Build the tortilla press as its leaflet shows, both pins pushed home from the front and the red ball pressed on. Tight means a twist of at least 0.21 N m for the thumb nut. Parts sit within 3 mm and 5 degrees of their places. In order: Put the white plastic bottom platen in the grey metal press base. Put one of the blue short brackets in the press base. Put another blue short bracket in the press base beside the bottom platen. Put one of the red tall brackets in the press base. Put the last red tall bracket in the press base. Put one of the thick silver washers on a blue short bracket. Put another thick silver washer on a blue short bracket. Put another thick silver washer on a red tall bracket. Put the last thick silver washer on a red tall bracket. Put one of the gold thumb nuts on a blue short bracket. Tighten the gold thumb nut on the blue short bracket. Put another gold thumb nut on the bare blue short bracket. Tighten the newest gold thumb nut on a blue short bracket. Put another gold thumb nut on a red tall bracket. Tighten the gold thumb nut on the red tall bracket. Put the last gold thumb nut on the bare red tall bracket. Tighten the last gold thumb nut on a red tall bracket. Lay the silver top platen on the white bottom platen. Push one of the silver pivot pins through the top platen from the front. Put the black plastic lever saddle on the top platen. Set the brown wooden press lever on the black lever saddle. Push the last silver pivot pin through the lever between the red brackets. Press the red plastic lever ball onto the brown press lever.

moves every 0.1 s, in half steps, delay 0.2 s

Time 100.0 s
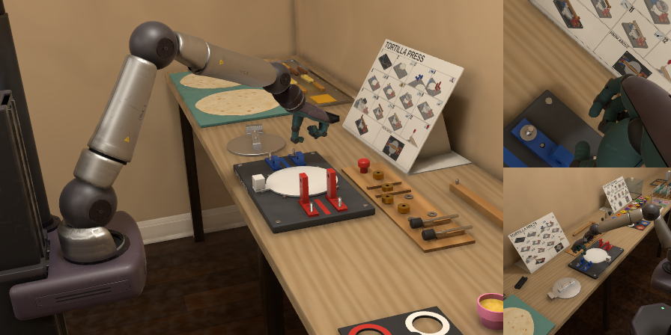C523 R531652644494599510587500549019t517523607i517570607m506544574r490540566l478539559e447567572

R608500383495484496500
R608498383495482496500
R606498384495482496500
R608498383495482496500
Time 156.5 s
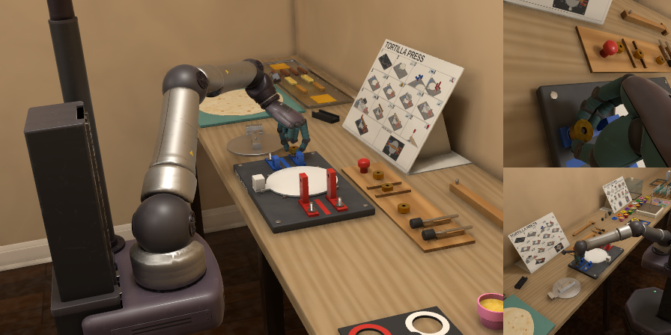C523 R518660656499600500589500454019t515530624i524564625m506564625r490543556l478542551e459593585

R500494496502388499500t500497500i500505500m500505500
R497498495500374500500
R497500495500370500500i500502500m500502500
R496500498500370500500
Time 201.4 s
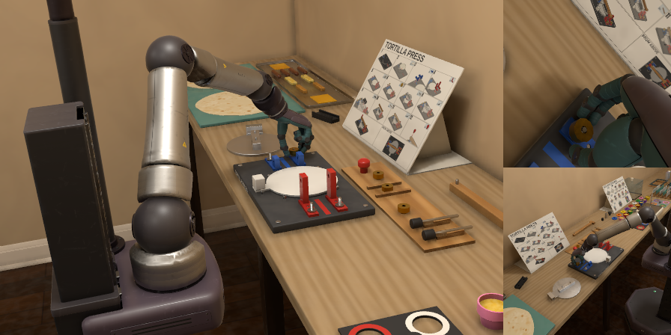C523 R519662656499600499582501557031t515523624i524570626m506569625r490540562l479538556e456573568

Rt500511500
Ri500493499m500495500
Rt500499500i500497499m500495500
R501500497t500503499m500499499
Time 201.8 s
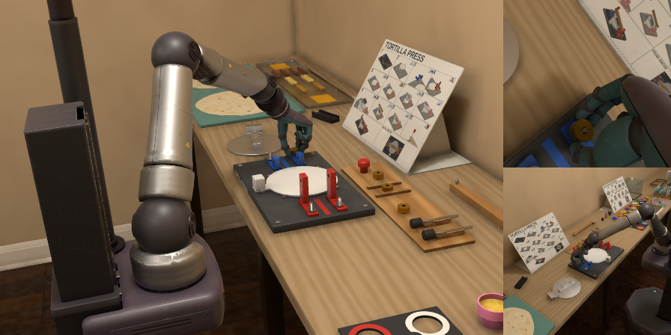C523 R519661656500600500577500563023t515527625i524566626m506566625r490540565l479539559e458572567

Rt502516495i498491497m500494497r500500499l500501499
Rt503532488i497484495m499488494r500500497l501500497
Rt505542480i497479492m499482491
Ri497478492r500500497l501500497
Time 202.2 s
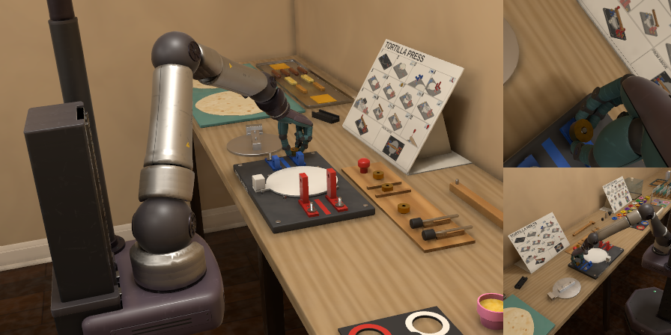C523 R519662656500600500577500563020t515529624i524564625m506564625r490540565l479539559e459572567

Rt507539481m500483492r500500497l501500497
R499498498500502500500t508532486i495482493m500487494
R496496500500510500500t508529488i495483494m500491496r500500497l500500498
R497496502500522500500t508530487i495482493l500500498
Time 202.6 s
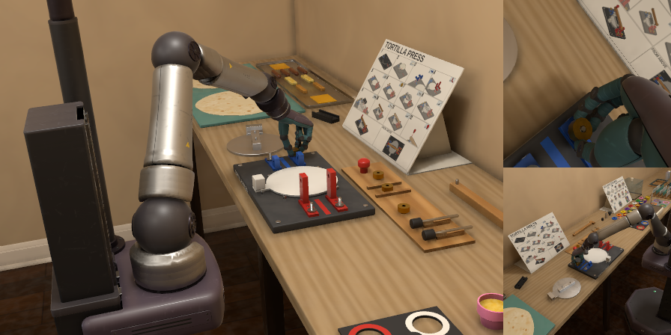C523 R519662656500600500578500563015t512532624i526563626m506560623r491540561l480539555e459572567

R497498499500530500500t508531487i496481493m500490496r499501497
R497498499500534500500t509530488m500490496l500501498
R497498499500536500500t511529489i496483494m500491496
R499498498500536500500t512527489r500501499
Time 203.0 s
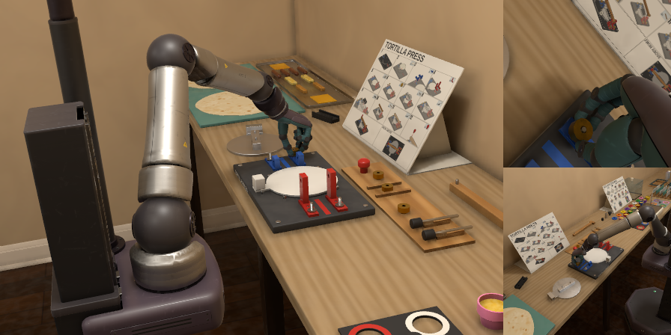C523 R519662656500600500585500553015t510532623i525563625m506561624r490540558l479539553e456573569

R499498498500536500500t513526490i496484494l500501499
R499498498500536500500t515525491i496485495m500491496r500501499
R499498498500536500500r500501499l500501499
R499498498500536500500t518524491r500501499
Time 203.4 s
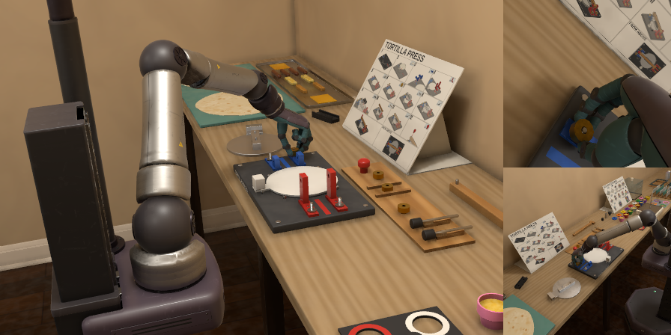C523 R519662656500600500594500535014t507532623i526562625m506562624r490541557l479541552e451577572

R499496498500538500500i496486495r500502499l500501500
R499498498499536498500t520523492m500492497
R501498497497530499500
R497496502500522500500i496485495m500496499
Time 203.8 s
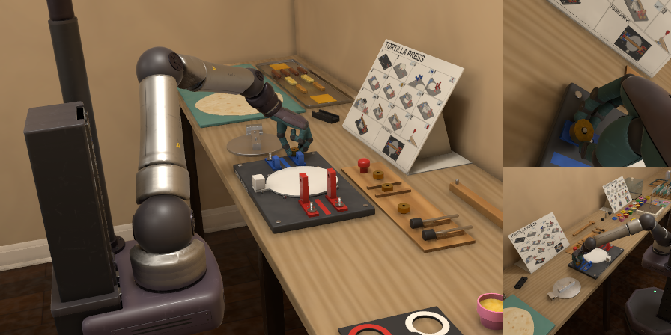C523 R519662656500600500599500515014t506533623i526563625m506561624r490543556l478542551e448581576

R498496504500516500500t517522492m500498499
R499496505502514499500t517521492
R499498505500512500500t517520493m500499499
R497496506501512502500t508518494i498489496m500497498
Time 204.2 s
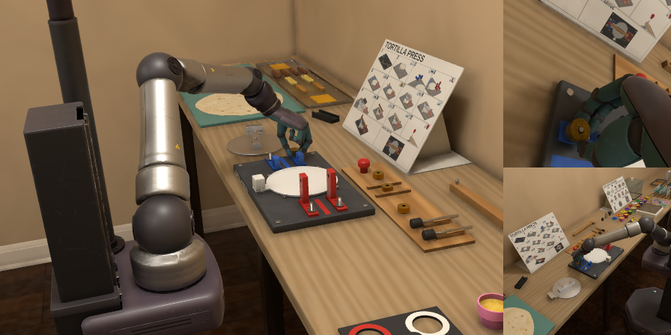C523 R519662655500600499600500501012t509533623i525563626m506558623r490543556l478542551e447585579

R499496505501518502500
R498496504503526501500m500497499
R498496504502532499500t510519494m500496499
R498496504502534499500t511521493i497488496m500495498
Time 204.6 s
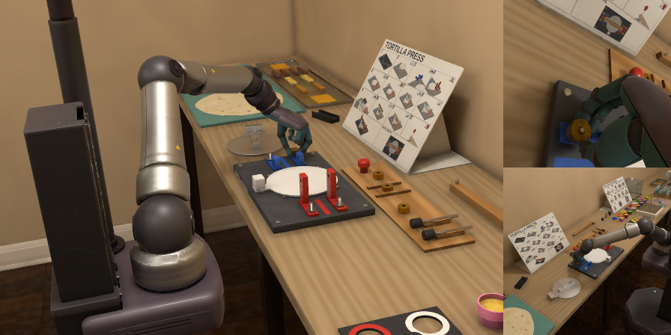C523 R519662655500600499600500492011t506534623i525562625m506558623r490543556l478542551e447587581

R498496504500534500500
R499496503500536500500t513519494
R499496503501536502500t513519494i497487496m500493497
R499496503501534502500
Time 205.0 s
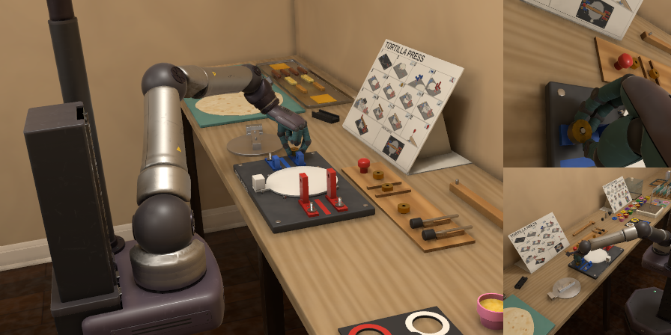C523 R519662655500600499596500473008t503537621i525562625m506559623r490543556l478542551e448592584

R498496501501524502500t515515496m500494498
Rt515513497i497489497
Rt516511498i497490497m499495499
Rt516509499i497491498m499496499
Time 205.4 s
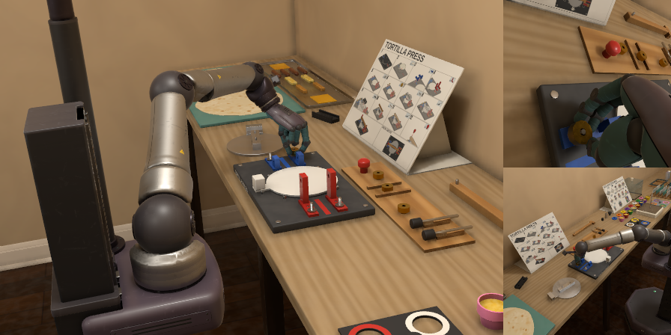C523 R519662656500600500590500456005t500539620i525561625m506559623r490543556l478542551e451597588

Rt515507499i497492497m500498499
R499498498500500500500t515505501i498493498
Rt514505500
hold
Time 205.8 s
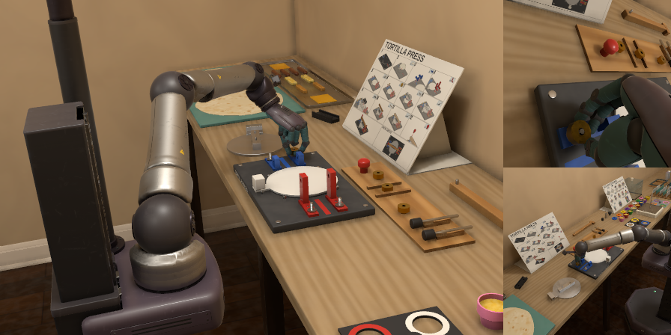C523 R519662655500600500589500455006t502538621i524562626m506557623r490543556l478542551e451597588

Rt512508499i498491497m500499500
hold
Rt512507500i498491498
R501498506t511501500i499496498m500504501r500498502l500499501
R500496507t510492502i499504499m500510502r500496504l501498505
R500498507t509487502i500508499m500513502r500499506
Rt510486502i500508500m500510501r500499505
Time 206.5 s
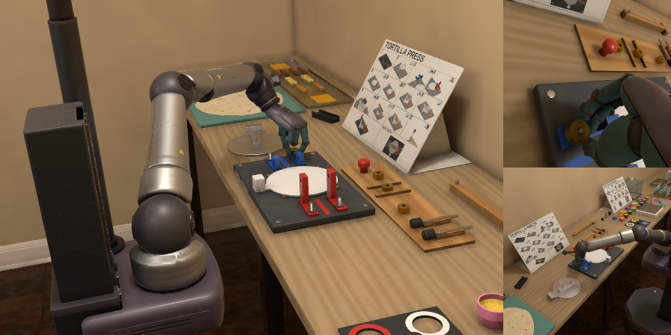C523 R519662655500600499589500455008t503537622i524562626m506558624r490542557l478541552e451597588

Rt510490501i500506500l500500502
Rt506496500i500502500r500500502l500500502
Rt502500500r500500502
Ri500499500l500500502
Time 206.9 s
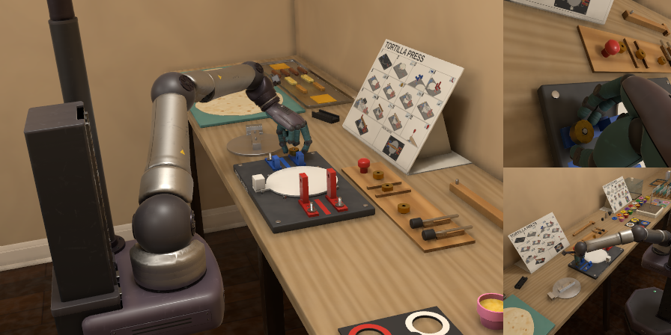C523 R519662656500600500589500455033t515522624i524571625m506570625r490540562l478540556e451598588

Rt498501500r500500502
Rr500500502
hold
Rl501499501
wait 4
R497498499
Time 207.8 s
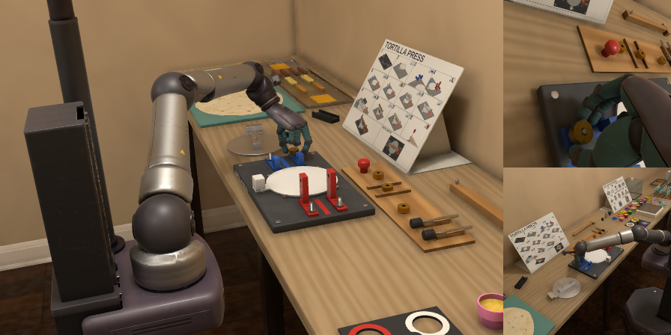C523 R519662656500600500589500455032t515523624i524570625m506570625r490540566l479539560e451598588

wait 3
R498498497500504500500
R498498497500502500500t501505500i500498500m500498500r500500499l500500499
R500498496500472500500t500499500i500501500m500501500r499500500l500501500
R501498497500432500500t500505500i500498500m500498500l500500499
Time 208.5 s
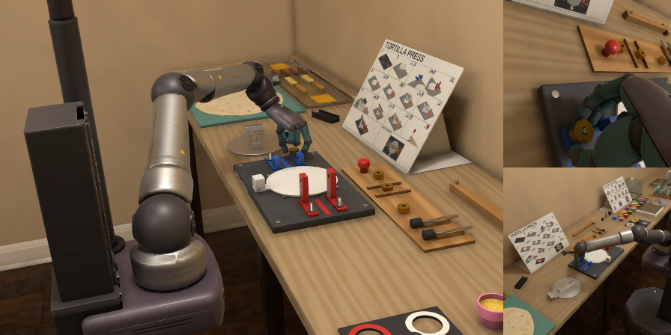C523 R518662656500600500589500454032t515523624i524570625m506570625r490540566l479539560e452598588

R498498497501402502500t500499500i500501500m500501500r500500501l500500501
R496498498502398499500t500505500i500495500m500495500
R496498498502426499500t500503500i500498500m500499500
R497496499t501515496i499493498m500493498r500500498l500500498
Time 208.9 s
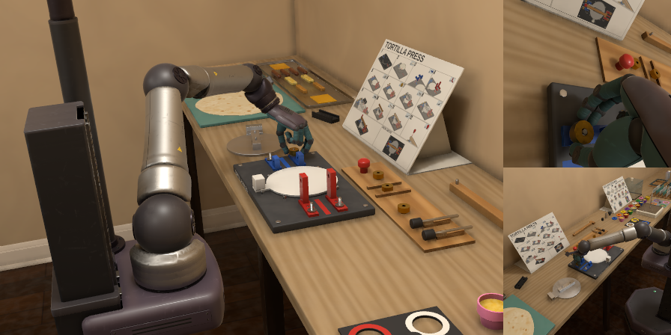C523 R519662656499600499600501491029t515525624i524569625m506569625r490540566l479539560e447586580

Rt503528490i498488496m499488495r500500497
Rt504536483i498483494m499484493l501500497
R502496499500512500500i498483494r500500497l501501497
R502496499500522500500t505535484i498481494m500486494r500500497
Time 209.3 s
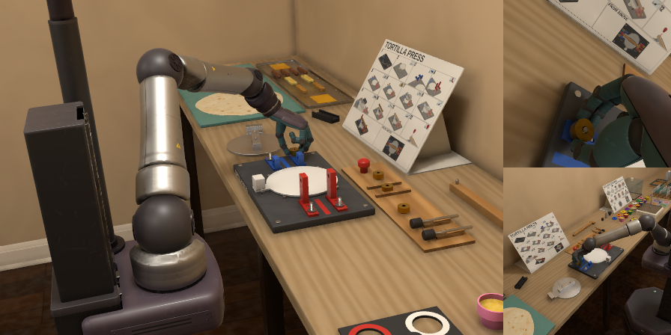C523 R518662656500600499599500515019t515530623i523566624m506564624r490540565l478539558e448582577

R502496499500532500500m500486494r500500497l501500498
R502496499502536499500t506535483r500500497l500500498
R502496499502536499500l500500498
R501496497500536500500r500501497l500500498
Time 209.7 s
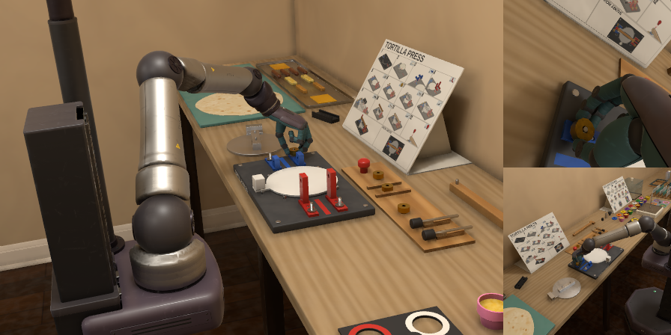C523 R518662656500600499600500506017t514531623i525564625m506563624r490540561l479540555e447584579

R501496497500536500500
R501496497500538500500t511535483m499484493l500501498
R502496496500538500500r499501498
R501496495500536500500t514535483
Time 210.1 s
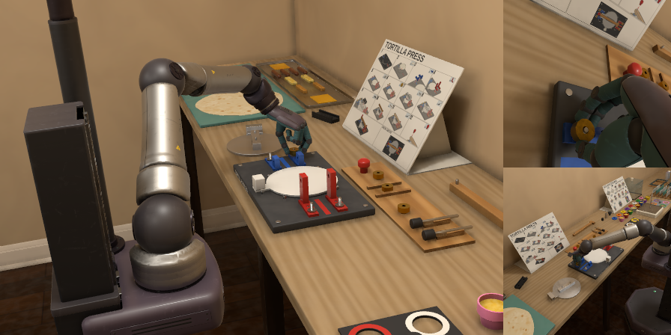C523 R518662656500600500599500485016t510532623i525563625m506564624r491541558l479540553e447589583

R501496495500536500500
R500496496500534500500t517535483i496486494r500502499l500501499
R500496496500526500500
R500496496t519534484
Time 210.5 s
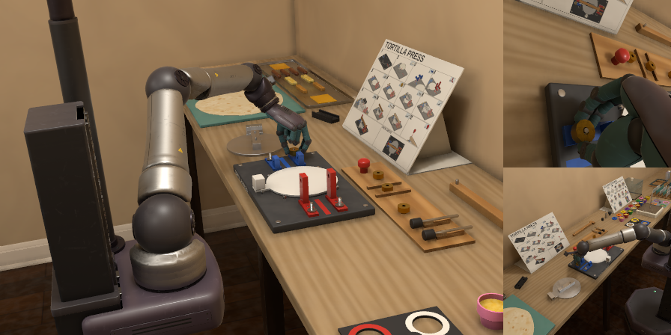C523 R518662657500600500594500465016t507532623i525561624m507564624r490542556l478541551e449595586

hold
hold
Rt520533484m499487493
Rt515525490i497488496m499490495
